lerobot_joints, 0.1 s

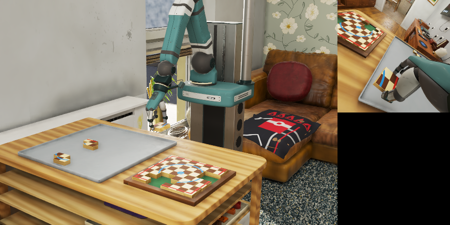R joints -2 16 139 -6 14, 464 34 96, -10 14 -98, 98 -16 -13, 37, tips 15 10 124, 15 80 125, 7 43 66. Torso joints 561. Base. Camera 1786 1024 610, -79 -56 -27, -58 82 0
{"j1.pos": -1.6, "j2.pos": 16.2, "j3.pos": 139.2, "j4.pos": -5.7, "j5.pos": 13.7, "grip.pos": 39, "thumb_x.pos": 15.1, "thumb_y.pos": 9.6, "thumb_z.pos": 124.1, "index_x.pos": 14.9, "index_y.pos": 79.8, "index_z.pos": 125.1, "middle_x.pos": 6.7, "middle_y.pos": 43.4, "middle_z.pos": 66.4, "t1.pos": 561.0, "forward.pos": 0.0, "left.pos": 0.0, "turn_left.pos": 0.0}

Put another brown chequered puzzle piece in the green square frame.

{"j1.pos": -3.3, "j2.pos": 17.3, "j3.pos": 132.9, "j4.pos": 9.1, "j5.pos": 35.9, "grip.pos": 23, "thumb_x.pos": 15.3, "thumb_y.pos": 16.1, "thumb_z.pos": 123.7, "index_x.pos": 15.4, "index_y.pos": 73.2, "index_z.pos": 124.5, "middle_x.pos": 6.6, "middle_y.pos": 43.3, "middle_z.pos": 65.5, "t1.pos": 561.0, "forward.pos": 0.0, "left.pos": 0.0, "turn_left.pos": 0.0}
